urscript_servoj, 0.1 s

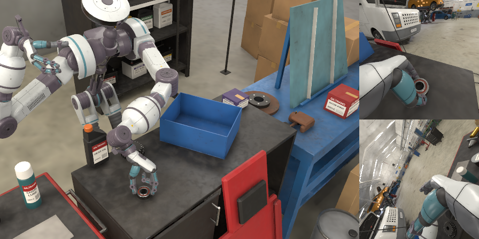R joints 41 65 61 138 -93 92 -56, 410 -428 504, 70 71 -4, 68 -69 -25, 119, tips 21 -14 152, 30 130 154, 6 130 155. L joints 110 -15 -93 57 43 -85 131, 848 -361 23, 32 -33 -89, -71 -71 1, 33, tips 22 -21 153, 21 -94 155, 9 -55 81. Torso joints 470. Camera 1730 -1017 1217, -58 56 -60, 68 74 3
servoj([0.7106, 1.1265, 1.0605, 2.4098, -1.6157, 1.6049, -0.9756]) # right
rq_move(0) # right
set_thumb([0.021, -0.014, 0.152]) # right
set_index([0.030, 0.130, 0.154]) # right
set_middle([0.006, 0.130, 0.155]) # right
servoj([1.9173, -0.2601, -1.6170, 1.0035, 0.7480, -1.4757, 2.2806]) # left
rq_move(184) # left
set_thumb([0.022, -0.021, 0.153]) # left
set_index([0.021, -0.094, 0.155]) # left
set_middle([0.009, -0.055, 0.081]) # left
set_torso([0.470])

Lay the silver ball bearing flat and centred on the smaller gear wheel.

servoj([0.7115, 1.1286, 1.0609, 2.4121, -1.6145, 1.6053, -0.9723]) # right
servoj([1.9404, -0.2272, -1.5924, 1.0747, 0.7566, -1.5090, 2.2745]) # left
rq_move(216) # left
set_thumb([0.024, -0.047, 0.148]) # left
set_index([0.025, -0.069, 0.150]) # left
set_middle([0.009, -0.056, 0.079]) # left
